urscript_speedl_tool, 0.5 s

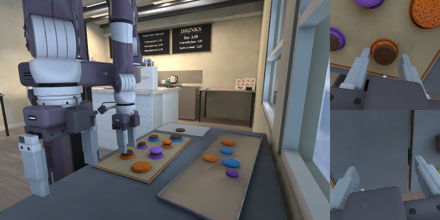R -175 164 290, 1 100 -1, -36 0 -93, 94. L -135 240 586, 1 100 0, -37 0 -93, 49. Base. Camera 285, 0 18 98, 100 0 0

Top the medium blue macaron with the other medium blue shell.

speedl(in_tool([0.000, 0.000, 0.000, 0.00, 0.00, 0.00]), a=5) # right
rq_move(1) # right
speedl(in_tool([0.131, -0.066, -0.028, 0.00, 0.00, 0.00]), a=5) # left
rq_move(91) # left
set_base([0.000, 0.000, 0.000])
